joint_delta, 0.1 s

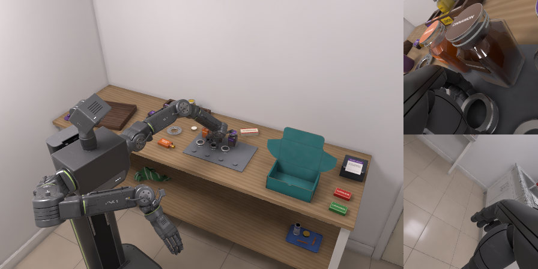R joints 124 26 -112 95 85 -67 71, 575 -65 311, 0 0 -100, 100 0 0, 81, tips 13 -10 103, 18 89 104, 3 90 105, -11 90 102, -24 88 86. L joints 6 99 -64 62 97 -67 131, 119 755 22, 0 0 -100, 95 -32 0, 50, tips 13 -5 105, 20 -68 105, 5 -68 106, -8 -34 55, -18 -33 50. Torso joints 750. Base. Camera 1184 -586 1348, -53 61 -59, 77 64 -2

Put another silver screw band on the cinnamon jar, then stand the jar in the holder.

L500502499502501501500483t501484499i499505500m500506498r500500497l501500499 B500500500
